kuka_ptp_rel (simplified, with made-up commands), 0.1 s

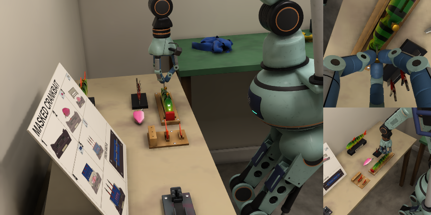R joints -3 15 122 -2 34 4, 384 19 936, 1 -1 -100, 100 2 1, 3, tips 0 -10 146, 8 5 146, -8 4 146. Torso joints 274. Base. Camera 478 1419 1398, -5 -93 -38, -100 8 -6

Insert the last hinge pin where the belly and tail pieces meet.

PTP_REL {A1 0.00, A2 0.36, A3 0.10, A4 -0.02, A5 -0.46, A6 0.03}
GRIP(0.0)
